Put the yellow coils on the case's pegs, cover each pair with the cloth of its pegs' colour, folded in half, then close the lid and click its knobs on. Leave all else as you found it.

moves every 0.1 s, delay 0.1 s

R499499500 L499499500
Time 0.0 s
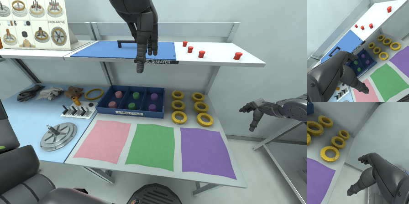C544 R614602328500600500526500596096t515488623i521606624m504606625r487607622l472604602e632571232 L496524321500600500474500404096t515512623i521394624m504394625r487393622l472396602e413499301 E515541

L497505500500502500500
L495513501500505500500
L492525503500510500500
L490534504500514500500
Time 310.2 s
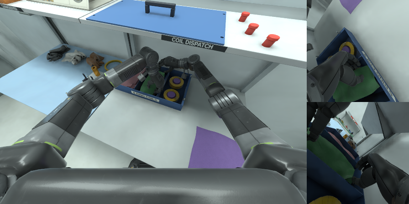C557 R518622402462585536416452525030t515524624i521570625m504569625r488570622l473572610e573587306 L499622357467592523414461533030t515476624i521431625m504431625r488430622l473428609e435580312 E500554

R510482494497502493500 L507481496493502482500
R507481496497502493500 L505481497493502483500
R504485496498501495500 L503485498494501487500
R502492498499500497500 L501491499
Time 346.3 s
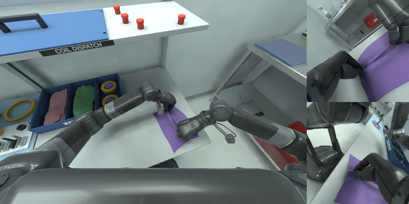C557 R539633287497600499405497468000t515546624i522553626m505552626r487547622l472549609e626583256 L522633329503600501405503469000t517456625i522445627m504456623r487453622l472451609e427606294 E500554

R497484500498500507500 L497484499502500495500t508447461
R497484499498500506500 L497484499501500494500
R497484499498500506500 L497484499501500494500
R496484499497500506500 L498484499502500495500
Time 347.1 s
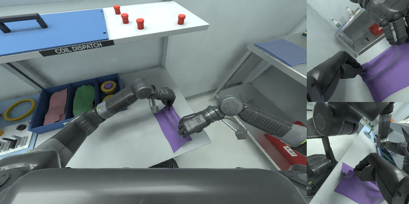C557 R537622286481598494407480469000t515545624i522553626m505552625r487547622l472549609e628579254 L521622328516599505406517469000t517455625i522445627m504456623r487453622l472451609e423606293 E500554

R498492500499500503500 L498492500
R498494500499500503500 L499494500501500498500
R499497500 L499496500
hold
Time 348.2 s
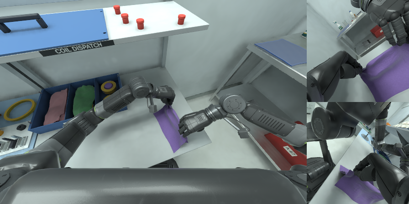C557 R536618286477597492408476469000t515545624i522552626m505552625r487547622l472549609e629578254 L520618328520598507407521469000t517455625i522445627m504456623r487453622l472451609e420605293 E500554

R489481498500500503500 L489480498503500496500
R485477497499500503500 L485476498503500496500
R481475497499500504500 L481475497503500496500
R477476496499500504500 L476477496503500496500
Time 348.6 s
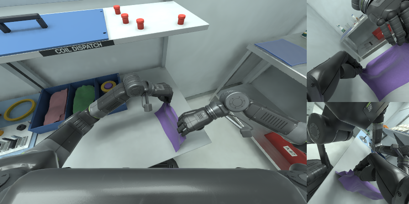C557 R532611285474596492409473469000t515545624i522552626m505552625r487547622l472549609e628579256 L517611328525596510408526470000t517455625i523445627m504456622r487453622l472451609e417604292 E500554

R474479496500500503500 L473480495503500497500
R472484495500500502500 L471485495503500498500
R470488495500500502500e483512525 L470488495503501499500
R468491495500500503500 L468491495502501499500
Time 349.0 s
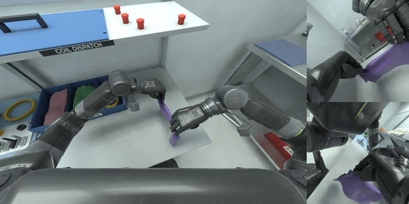C557 R521603284470595491410469469000t515545624i522552626m505552625r487547622l472549609e622585267 L506603326529595515410532471000t517455625i523445627m504456622r487453622l472451609e405601288 E500554

R468492495 L468492494502500499500
R468493494 L468493494
R468493494500501502500 L468493494502500500500
R468493495 L467494495
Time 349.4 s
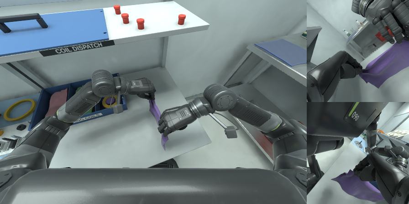C557 R509600282468594491411467469000t515545624i522552626m505552625r487547622l472549609e613590277 L494600324530594517410534472000t517455625i523445627m504456622r487453622l472451609e393597281 E500554

R468493495501500502500 L467494495502501499500
R468494496501500502500 L468495495502501499500
R468495496 L468495496502500499500
R468495497 L468496497502500500500
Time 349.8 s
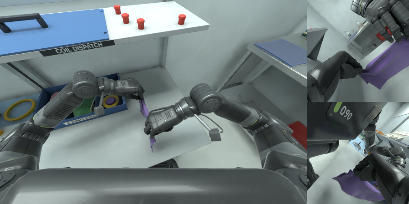C557 R496598280466594492412465469000t515545624i522552626m505552625r487547622l472549609e601595287 L481598323531593520410535474000t517455625i523445627m504456622r487453622l472451609e382592272 E500554

R468496498501500501500 L468497498502500500500
R468497498501500502500 L469498499502500501500
R468498499 L468498500502500501500
R468498500 L468498500503500501500
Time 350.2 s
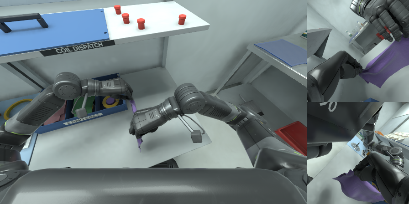C557 R483597280464593493412464469000t515545624i522552626m505552625r487547622l472549609e587597294 L468597322531592522410536475000t517455625i523445627m504456622r487453622l472451609e373584261 E500554

R469499501501500501500 L468499500
R469499501 L469500501502500500500
R469499501501500502500 L469500502502500500500
R469499502501500502500 L469500502503500501500
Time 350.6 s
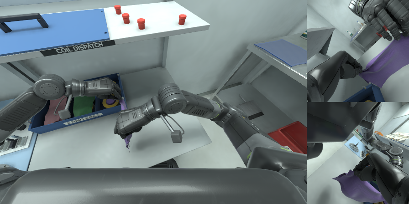C557 R470596280464593493412464468000t515545624i522552626m505552625r487547622l472549609e574598299 L455596323531592525410537476000t517455625i523445627m504456622r487453622l472451609e367574251 E500554

R470499504 L469500504503500501500
R470499507501500501500 L470500507503500501500
R471499511501500501500 L471500511
R473500515502500501500 L474500516502500501500
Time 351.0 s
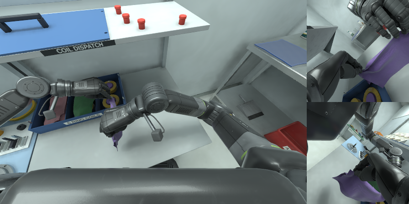C557 R458596282463593494413463468000t515545624i522552626m505552625r487547622l472549609e563597302 L443597325530591529410537478000t517455625i523445627m504456622r487453622l472451609e364567245 E500554

R476500520 L476500520502500501500
R479500524501501501500 L479500524502500501500
R482499526 L482500526502500501500
R484499527501500501500 L484500528502500501500
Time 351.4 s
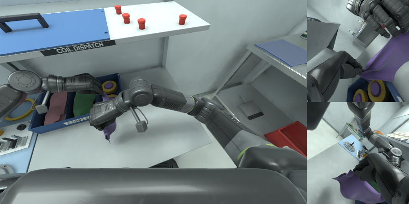C557 R449597289462593496413463467000t515545624i522552626m505552625r487547622l472549609e557596304 L434597332530590531410537479000t517455625i523445627m504456622r487453622l472451609e365570246 E500554

R484499528 L485500528502500501500
R485500528501500501500 L485499528502500501500
R485500528e487488506 L485499528502500501500
R485500527501500501500e491479511 L485499528502500501500
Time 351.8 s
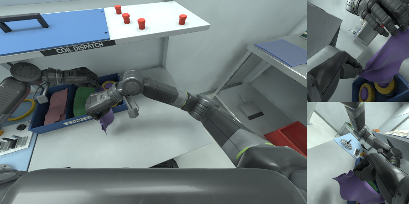C557 R442597302462592497413463467000t515545624i522552626m505552625r487547622l472549609e551592306 L427597344529590533409537480000t517455625i523445627m504456622r487453622l472451609e370579256 E500554

R484499527e492471515 L485500528
R485500527502501501500e491470514 L485500527502499501500
R485499528e489471512 L485500527502499501500
R485499527e487472510 L484499527
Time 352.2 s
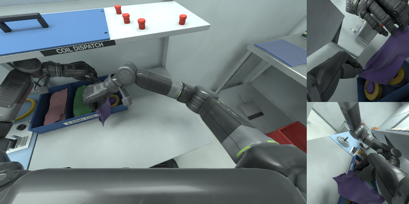C557 R435598313461592498413463467000t515545624i522552626m505552625r487547622l472549609e547580311 L421598356528589535409537480000t517455625i523445627m504456622r487453622l472451609e374582265 E500554

R485499527501500501500e483473508 L484499527502500501500
R484499527e481476505 L485499527
R485499527501500501500e479478502 L485499526502500501500
R487500523e479482501 L487499524502500501500
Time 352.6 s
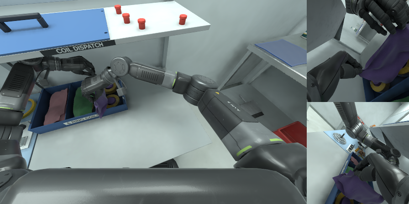C557 R429598324461592499414463466000t515545624i522552626m505552625r487547622l472549609e541570314 L414598367528589537409536481000t517455625i523445627m504456622r487453622l472451609e379582275 E500554

R489499519e481485499 L489498519
R494499511 L494499511
hold
hold
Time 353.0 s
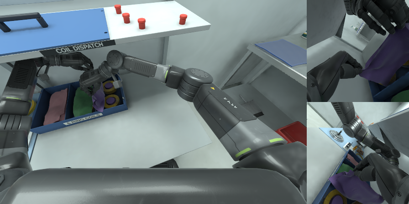C557 R425598331461592499414463466000t515545624i522552626m505552625r487547622l472549609e536566313 L411598373527588538409536482000t517455625i523445627m504456622r487453622l472451609e382581280 E500554

hold
R501499498501500500500
R501499499 L501499499
R501499499 L502499499
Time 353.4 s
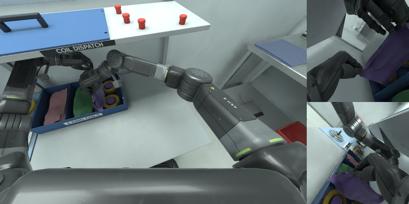C557 R425598331461592500414463466000t515545624i522552626m505552625r487547622l472549609e536566313 L411598374527588538408536482000t517455625i523445627m504456622r487453622l472451609e382581280 E500554

hold
hold
hold
hold
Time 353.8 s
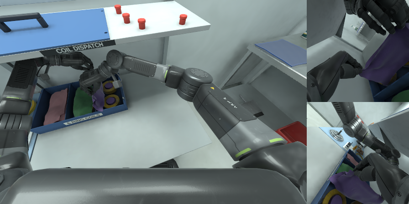C557 R425598331461592500414463466000t515545624i522552626m505552625r487547622l472549609e536566313 L411598374527588538408536482000t517455625i523444627m504456622r487453622l472451609e382581280 E500554

R498499503 L499498503
R496499507e490497497 L497498507
R497499506e491495498 L497499506501500500500
L499499502
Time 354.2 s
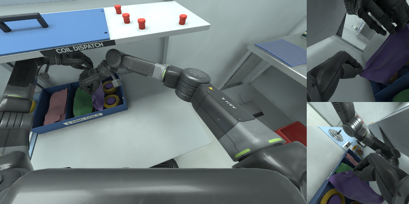C557 R424598333461592500414463466000t515545624i522552626m505552625r487547622l472549609e534565313 L410598376527588539409536482000t517455625i523444627m504456622r487453622l472451609e383580282 E500554

R501498499
hold
hold
hold
